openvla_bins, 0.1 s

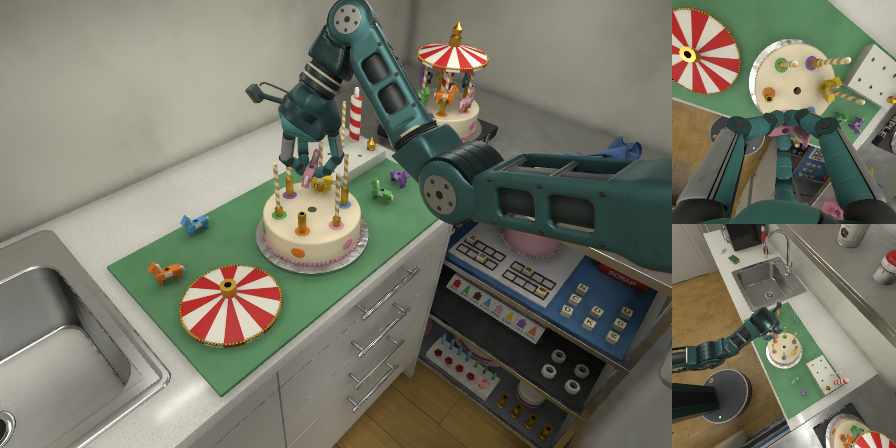R -53 -101 762, -12 60 79, 73 -49 48, 10, tips 0 -7 152, 7 4 152, -21 12 153. Base. Camera 654, 2 -75 -66

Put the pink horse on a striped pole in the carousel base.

135 125 128 115 153 132 0 128 128 128 128 128 128 128 128 128 128 128 128
